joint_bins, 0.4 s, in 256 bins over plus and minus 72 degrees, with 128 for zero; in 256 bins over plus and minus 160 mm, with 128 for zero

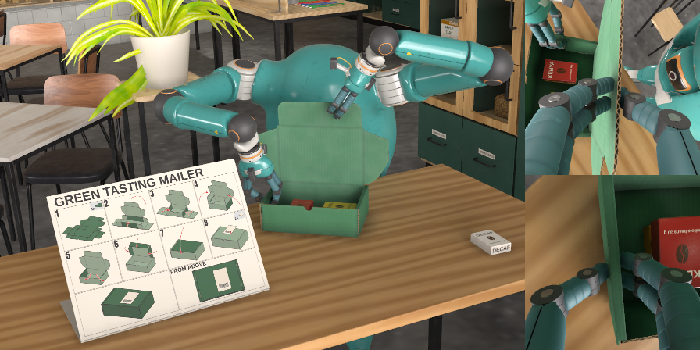R joints 110 44 -74 90 110 -90 -25, 453 -25 843, -33 10 -94, -6 99 13, 3, tips 0 -10 144, 12 10 147, -12 10 146. L joints 115 94 -54 125 142 -75 75, 344 131 1067, -14 -59 -80, -96 -11 25, 0, tips 0 8 145, 12 -5 146, -12 -6 147. Torso joints 374. Base. Camera 2230 705 1608, -87 -36 -34, -37 93 -5

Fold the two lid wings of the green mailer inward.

128 128 128 128 128 128 128 0 128 128 128 128 128 128 128 128 128 115 108 118 94 152 107 130 0 128 128 128 128 127 129 128 128 128 128 128 128 128
